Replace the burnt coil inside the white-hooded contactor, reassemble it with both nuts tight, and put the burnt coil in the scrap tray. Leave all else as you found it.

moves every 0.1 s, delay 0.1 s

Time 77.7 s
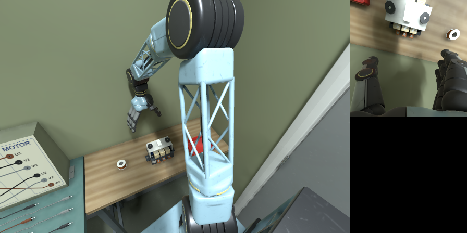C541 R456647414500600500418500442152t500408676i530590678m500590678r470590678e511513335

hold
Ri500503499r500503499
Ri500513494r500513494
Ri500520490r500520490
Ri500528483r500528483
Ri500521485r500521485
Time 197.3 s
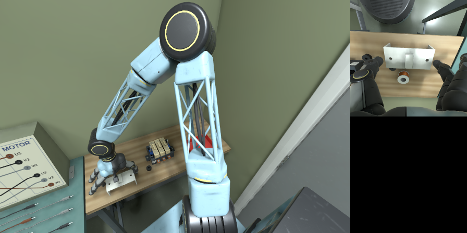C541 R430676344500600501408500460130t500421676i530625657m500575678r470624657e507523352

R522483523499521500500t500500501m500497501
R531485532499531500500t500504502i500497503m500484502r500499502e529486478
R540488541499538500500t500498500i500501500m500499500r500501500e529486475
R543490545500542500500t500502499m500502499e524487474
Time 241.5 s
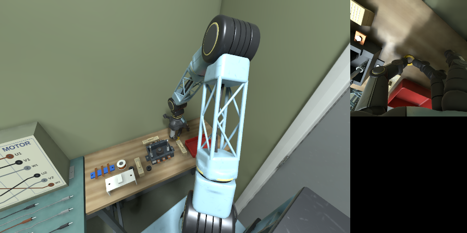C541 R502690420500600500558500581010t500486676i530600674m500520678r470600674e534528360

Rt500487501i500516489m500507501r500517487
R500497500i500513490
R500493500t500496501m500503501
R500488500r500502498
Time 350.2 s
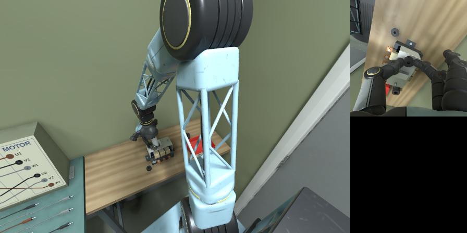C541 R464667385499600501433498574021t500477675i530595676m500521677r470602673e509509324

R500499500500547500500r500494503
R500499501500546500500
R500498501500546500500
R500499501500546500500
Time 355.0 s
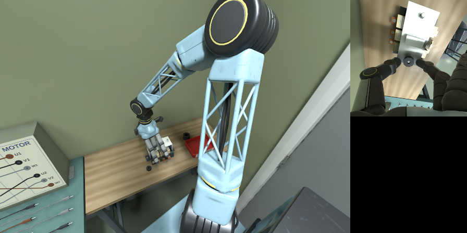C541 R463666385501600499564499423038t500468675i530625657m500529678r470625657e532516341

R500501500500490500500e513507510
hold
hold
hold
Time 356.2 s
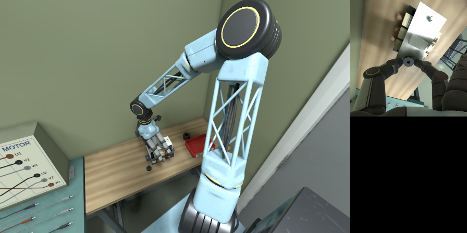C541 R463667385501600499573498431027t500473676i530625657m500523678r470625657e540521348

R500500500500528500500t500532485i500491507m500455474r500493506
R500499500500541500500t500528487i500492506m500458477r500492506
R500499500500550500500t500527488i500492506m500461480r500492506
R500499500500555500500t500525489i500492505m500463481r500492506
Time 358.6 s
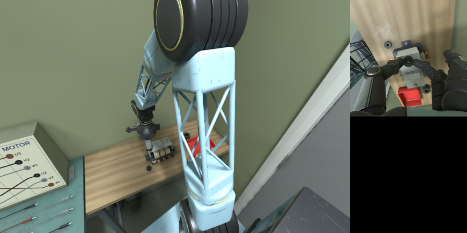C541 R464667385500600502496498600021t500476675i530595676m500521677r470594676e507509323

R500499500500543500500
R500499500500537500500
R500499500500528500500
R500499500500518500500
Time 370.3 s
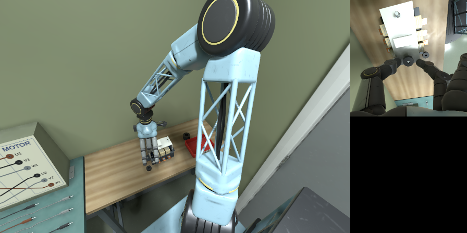C541 R464667385501600498526498404038t500469676i530625657m500530678r470622659e529515339

R500502500500469500500
R500503500500480500500
R500502499500489500500
hold
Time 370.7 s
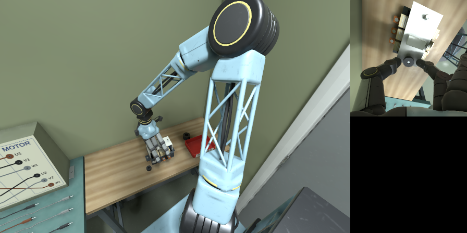C541 R464667385501600499567498426038t500469676i530625657m500530678r470622659e535518344

hold
Rt500499500
hold
Rt500501500m500498500r500502498
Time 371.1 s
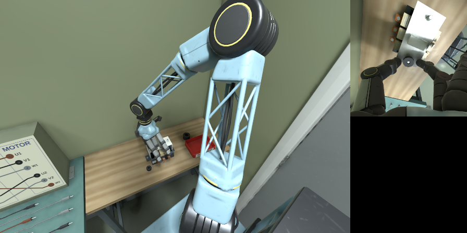C541 R464667385501600499570498429038t500469676i530625657m500530678r470622659e535519345

Rt500505500m500495500
R501500500500501500500m500495500
Rt500505500m500495500r500503497
Rt500505500m500495500
Rt500502500m500496499
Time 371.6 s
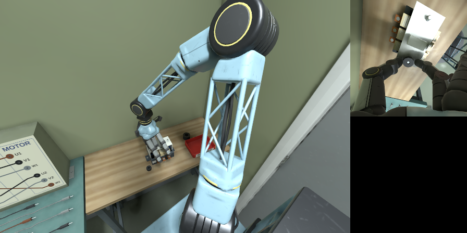C541 R464667385501600499569498428029t500473676i530625657m500525678r470621660e535519345

R500500500500502500500t500513495i500496504m500480492r500501499
R500500500500511500500t500524490i500493506m500465482r500498502
R500500500500523500500t500528487i500493506m500460478r500494505
R500499500500538500500t500529487i500492506m500459478r500492506
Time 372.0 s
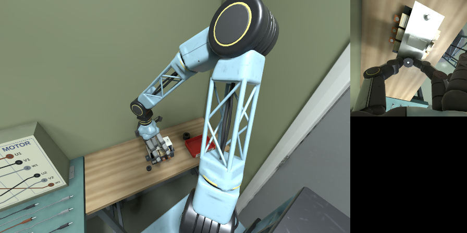C541 R464668385501600499565498424022t500476675i530621660m500520677r470619662e535518344

R500499500500549500500t500529487i500492506m500458477r500492506
R500499500500553500500i500492506r500494504
R500499500500553500500t500528487i500492505m500459478r500495504
R501499501499553500500i500492505r500495503
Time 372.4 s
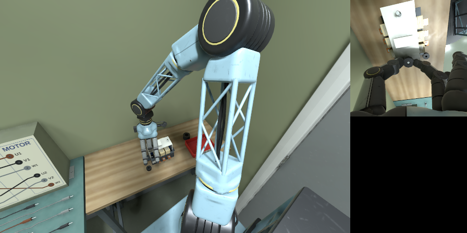C541 R464668385500600499510499401021t500477675i530612667m500520677r470611668e527515339

R501499501500553500500t500527488i500493504r500495503
R501499500500553500500i500493504m500460479
R500499500500552500500i500494503r500496502
R501499500500551500500
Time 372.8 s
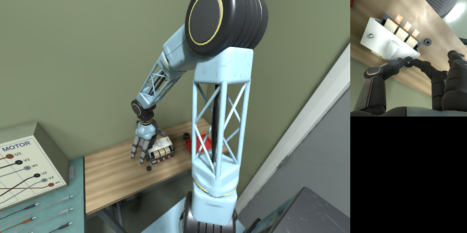C541 R464668385499600499440499420021t500477675i530603673m500521677r470605672e520512333

R501499500500550500500t500525489i500496502m500461480r500496502
R500499500500549500500i500496502r500496502
R501499500500548500500
R500499500500548500500
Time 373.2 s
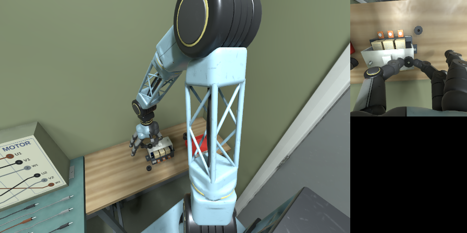C541 R464668385498600500403498478021t500477675i530598675m500521677r470601674e515511329

R500499500500548500500t500524489r500497501
R501499501500548500500
R501499501500547500500t500524490i500499500m500462481r500498501
R501499500500547500500r500498501
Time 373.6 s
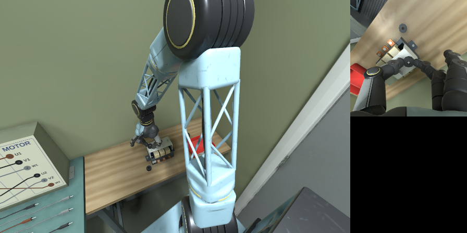C541 R464668385499600501410499543021t500477675i530596676m500521677r470597675e510510326

R501499500500547501500
R501499501500546500500i500499500
R500499501500544500500t500523490m500463481r500499500
R500499501500542500500e496500497
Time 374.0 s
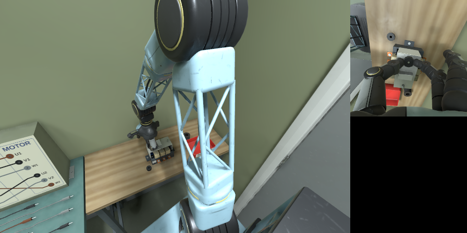C541 R464668385499600501454498589021t500477675i530595676m500521677r470595676e506509324

R501499500501539500500m500464482
R501499501500535500500
R501499500500531500500
R501499501500528501500
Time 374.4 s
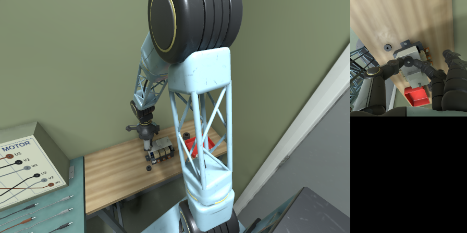C541 R464668385501600502507498600021t500477675i530594676m500521677r470595676e504509323

R500499500501525500500t500523491m500465483
R500499500500523500500
R500499501500521500500
R500500501500518500500t500522491m500466484
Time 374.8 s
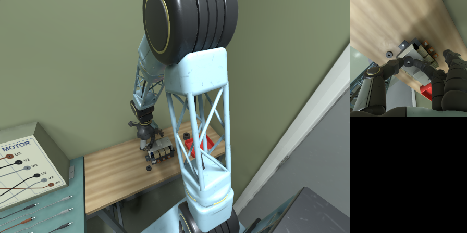C541 R464668385501600501542498591021t500476675i530594676m500521677r470595676e502509322

R500500500501513500500m500467484
R500500500500509500500t500522491m500468485
Rt500521491
R500499501500502500500m500469485
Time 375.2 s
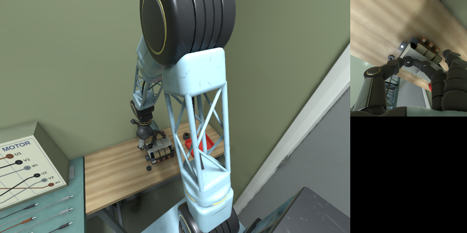C541 R464668385501600502558498582021t500476675i530594676m500521677r470595676e501509321

hold
hold
Rt500513495m500480492
Rt500502499m500496499
R501500500500500500500t500499500m500501500
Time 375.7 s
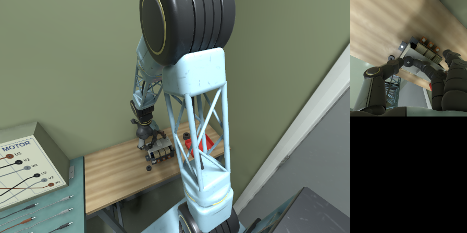C541 R464668385501600502558498581022t500475675i530594676m500521677r470595676e501509321

R500499500500499500500
R500498500500495500500m500501500
R500497500500489500500t500499500
R500497500500476500500t500497500m500503500
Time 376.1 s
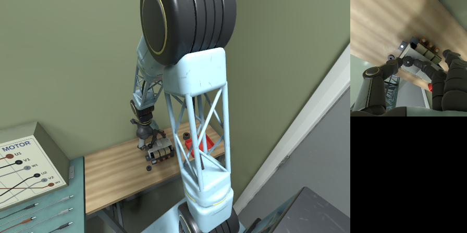C541 R464667385501600502555498584026t500473676i530594676m500523678r470595676e502509321

R500498500500463500500t500494500i500514493m500506500r500514493
R501500500500456500500t500495500i500520489r500517491
R501500500500455500500t500497500i500520488m500504500r500517490
R500500499500455499500i500517488r500516489
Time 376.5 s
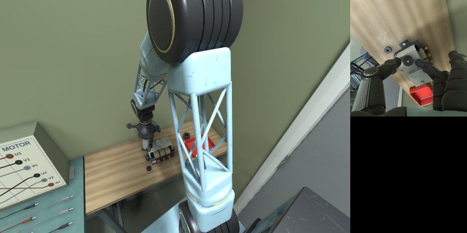C541 R464667385500600502507498600036t500468676i530609669m500528678r470608670e504509321

R500500500500454499500i500512491r500513490
R500500500500455500500i500508494r500509492
R501501500500460500500i500504497r500504496
R501501500500467500500r500503497
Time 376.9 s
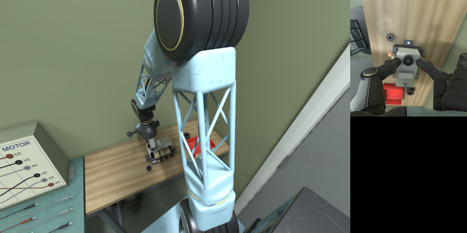C541 R464666385499600502447498585038t500468676i530624658m500529678r470620661e507509322

R500502500500478500500r500503497
R500502500500487500500
R500502500500494500500r500503497
Rr500506494
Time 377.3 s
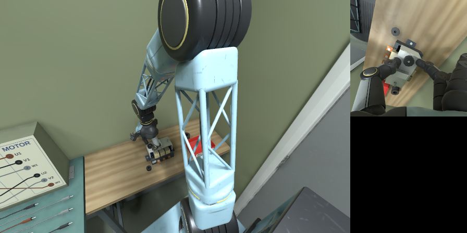C541 R464667385499600501425498566038t500468676i530624657m500529678r470618663e508509324

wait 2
Rt500502500m500498500
R499500499500501500500t500505500m500495500
hold
Rt500505500m500495500
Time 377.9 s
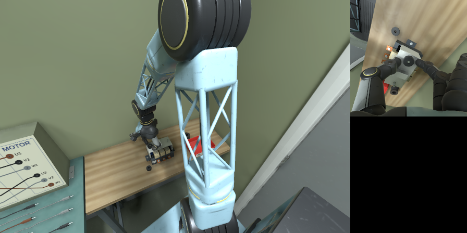C541 R464667385499600501425498566035t500469676i530624657m500527678r470619662e508509324

R500500500500501500500t500505500m500495500
R500500500500502500500t500505500
R500500500500509500500t500506498m500489496r500505495
R500500500500516500500t500520492i500497503m500468485r500502498
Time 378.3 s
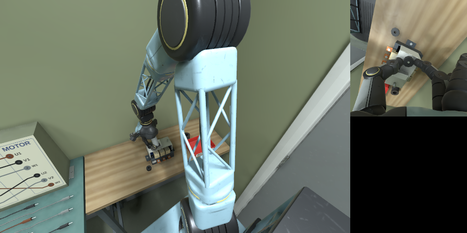C541 R463667385499600501426498567026t500474676i530624657m500524678r470619662e508509324

R500500500500520500500t500532484i500493506m500452472r500498501
R500500500500521500500t500531485i500491508m500454473r500495504
R500500500500521501500i500492506m500454474r500495504
R499499500500520501500t500530486i500491507m500455475r500497502
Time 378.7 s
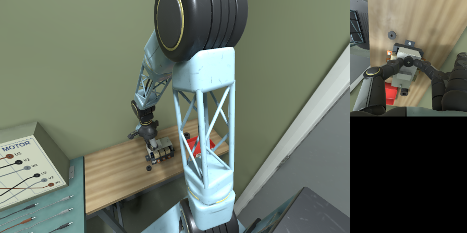C541 R464668385500600501444499583022t500476675i530619662m500522677r470613667e507509324

R498499499500513500500i500494504r500498502
Rt500529487m500457476r500498501
Rt500528487i500499501r500498501
Ri500496502m500458477
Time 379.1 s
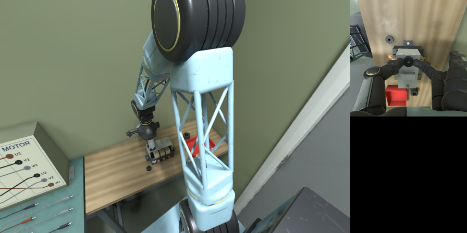C541 R464668385500600501461498592021t500477675i530608670m500521677r470609669e506509323

Rt500527488m500459478
R500499500t500514495i500499501m500478491r500503498
Rt500501500i500504498m500499500r500503498
R499498500t500499500m500501500
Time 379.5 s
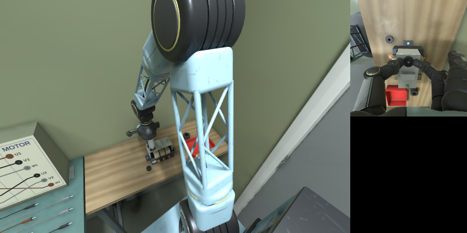C541 R464668385500600501461498592021t500476675i530606672m500521677r470603673e506509323

Rr500503498
Rt500500499
Rt500499500i500501499m500501500r500505497
R500494500t500496500i500502499m500505500r500506496
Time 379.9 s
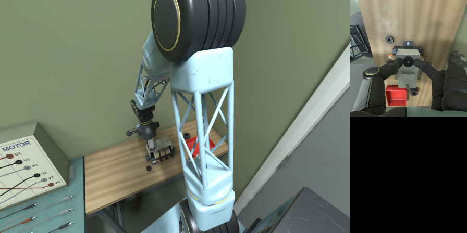C541 R463667385500600502461498592026t500474675i530609670m500523678r470602674e506509323

R500484500t500494500i500505496m500507500r500508495
R500479497500498500500i500513490m500505500r500513491
R500483492500495500500t500497500r500510493
R499492483500488500500i500510492r500513490
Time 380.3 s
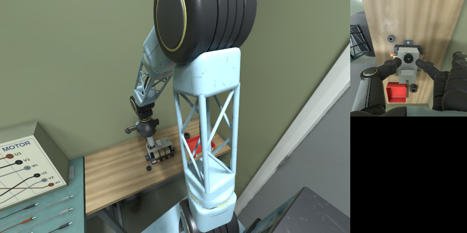C541 R463661384499600502459498591037t500469675i530616664m500529678r470612668e507508319

R498502472499479500500i500506495
R498513464499473499500r500508493
R498525461499471499500i500502498
R497534467499475499500r500504496e494504516
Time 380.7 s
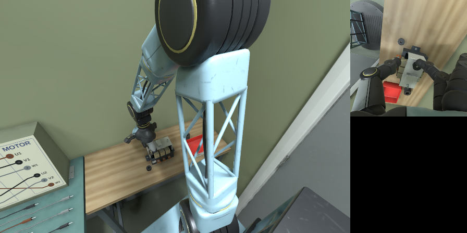C541 R462663373500600501434499575038t500468675i530624658m500529678r470621660e509506313

R498540476499482500500r500504496
R499541488499490500500i500502498
R500538495i500503497r500505496
R500529498
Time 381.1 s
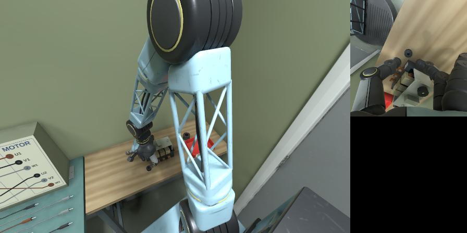C541 R462679364500600500419500558038t500468675i530622659m500529678r470621660e505509322

R501517500r500503497
R500507500
R500502500501500500500
R500501500
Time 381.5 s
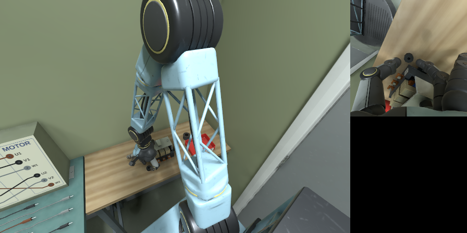C541 R462685364500600500419500559038t500468675i530622659m500529678r470625657e500513330

hold
hold
R500505500500504500500
R500510501500507500500
R500513501500506500500
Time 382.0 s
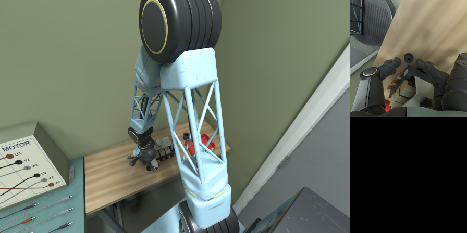C541 R462686364500600500420500560038t500468675i530622659m500529678r470625656e499513331

R500512500
R500509499
R500506500
hold
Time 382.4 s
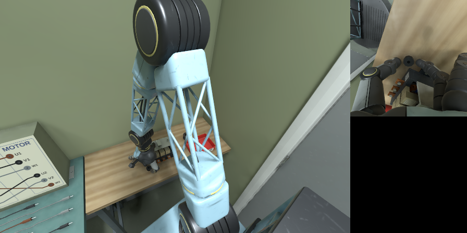C541 R462691364500600500423500564038t500468675i530622659m500529678r470625656e495515334

R500501500
Rt500500501
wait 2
Rt500502500i500503498m500497500
Rt500505500m500496500
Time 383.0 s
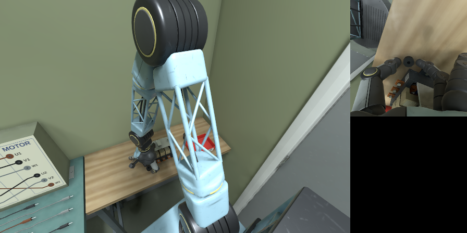C541 R462692364500600500423500564037t500469676i530622659m500529678r470625656e495516335

Rm500496500
Rm500496500
Rt500505500m500496500
Rt500505500m500496500
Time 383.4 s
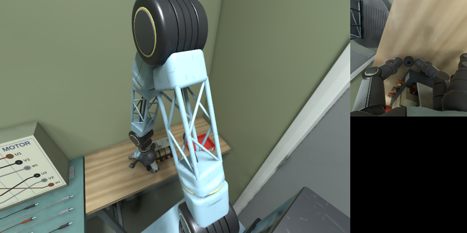C541 R462692364501600500423500564030t500472676i530624657m500525678r470625656e495516335

R500501500500500501500t500505500m500497500
Rt500514495i500497503m500480492r500496503
Rt500527488i500493506m500460479r500493506
Rt500533483i500493506m500452471r500493506
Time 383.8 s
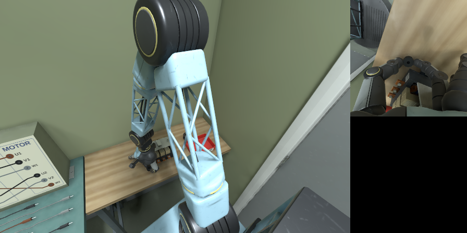C541 R462691364500600500423500564023t500475676i530624657m500522678r470624657e495516335

R500499501t500530485i500492506m500456474r500492506
R500497501t500529486i500492506m500456475r500492506
R500489500t500528487i500492506r500492506
R500476500i500492505r500492505
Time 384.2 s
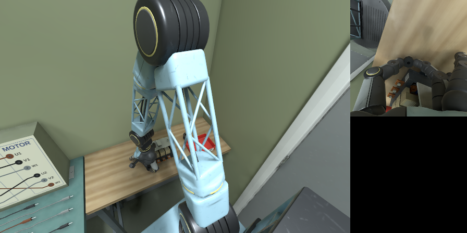C541 R462691364500600500423500564021t500477674i530615665m500521677r470615665e496515335

R500464500i500492505r500492505
R500456500i500492505r500492505
R502453503500499500500i500492505r500492505
R506453508500497500500i500493504r500492504
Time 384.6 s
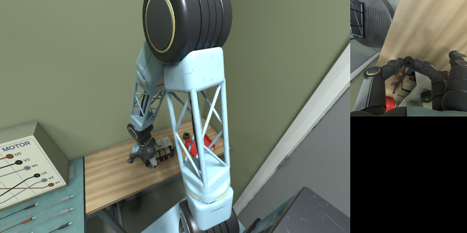C541 R462679364500600500423500564021t500477674i530605671m500521677r470605671e503510323

R515460517499493500500
R524470530499488500500
R533481541499483500500r500497501
R539489548500480499500
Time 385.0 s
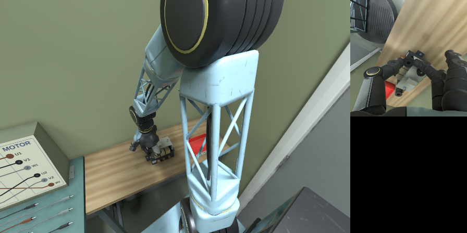C541 R467662371499600500418499557021t500477674i530599675m500521677r470597675e511505310

R540495548500479499500
R537499546501481499500
R530502537501485500500
R520504525501489500500
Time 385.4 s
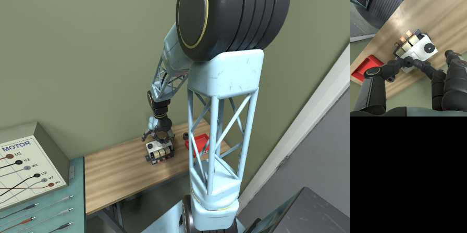C541 R482659389499600499405499532021t500477674i530598675m500521677r470595676e516507316

R511506513501494499500
R504506505
R500505501
R500503499500500500500
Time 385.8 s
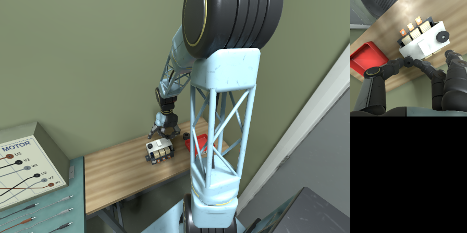C541 R488662396499600500402500522021t500477674i530598675m500521677r470595676e517508322

hold
R500501500
hold
hold
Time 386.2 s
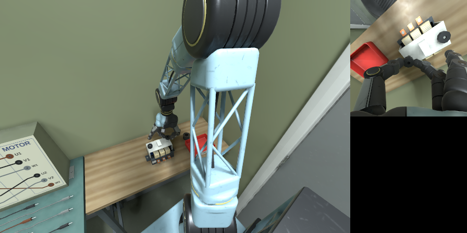C541 R488662396499600500402499522021t500477674i530598675m500521677r470595676e517508323

hold
R500501500
R500502500
R500504500
R500505500
